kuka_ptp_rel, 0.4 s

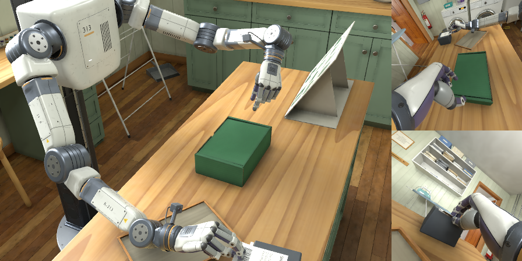R joints 33 22 -2 48 -27 25 47, 779 -398 881, 88 8 -47, 46 4 89, 0, tips 15 42 124, 23 54 125, 6 54 126, -9 40 58, -21 40 52. L joints 62 26 -42 63 89 -88 -32, 622 141 961, -30 -15 -94, -44 90 0, 31, tips 15 -15 124, 15 -78 126, 6 -44 74, -10 -40 66, -22 -39 59. Torso joints 697. Base. Camera 996 -985 1624, -39 74 -55, 89 45 -3

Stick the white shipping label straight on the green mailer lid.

R: PTP_REL {A1 -5.08, A2 3.92, A3 -2.21, A4 11.64, A5 0.78, A6 -6.70, A7 5.00}
R: SET_ring({ring_x -0.9, ring_y 1.6, ring_z -1.4})
L: PTP_REL {A1 0.03, A2 -0.06, A3 -0.01, A4 -0.22, A5 0.00, A6 0.00, A7 -0.14}
L: GRIP(31.7)
SET_base({forward 0.0, left 0.1, turn_left 0.05})
